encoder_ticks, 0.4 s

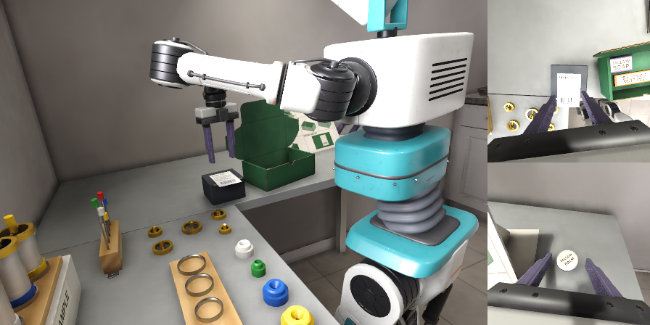R joints 89 64 -122 60 -89 23 -157, 621 -620 25, 61 -20 -77, -31 -95 -1, 84. L joints 110 43 -110 97 -76 82 -134, 484 222 152, 0 0 -100, -7 -100 0, 64. Torso joints 398. Base. Camera -322 711 441, 77 -55 -32, -60 -79 -9
3064,2778,659,2734,1038,2309,260,84,3297,2536,796,3147,1179,2985,524,64,398,0,0,2048

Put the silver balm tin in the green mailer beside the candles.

3045,2763,670,2707,1064,2304,235,52,3297,2536,796,3146,1180,2985,524,64,398,0,0,2048
